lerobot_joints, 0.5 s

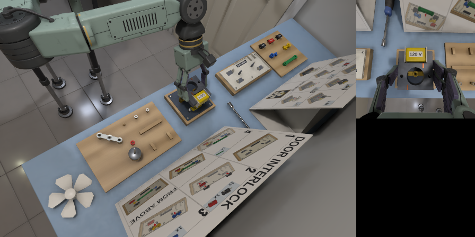R joints 6 107 -84 94 -97 89 77, 705 378 88, 41 9 -91, 22 -98 0, 76. Torso joints 591. Camera 979 96 642, -32 31 -90, 42 89 16
{"j1.pos": 6.1, "j2.pos": 107.4, "j3.pos": -83.7, "j4.pos": 94.5, "j5.pos": -96.6, "j6.pos": 89.2, "j7.pos": 76.7, "grip.pos": 63, "t1.pos": 591.4}

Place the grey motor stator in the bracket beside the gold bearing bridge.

{"j1.pos": 6.4, "j2.pos": 106.7, "j3.pos": -84.5, "j4.pos": 95.9, "j5.pos": -97.7, "j6.pos": 88.4, "j7.pos": 77.8, "grip.pos": 55, "t1.pos": 591.6}
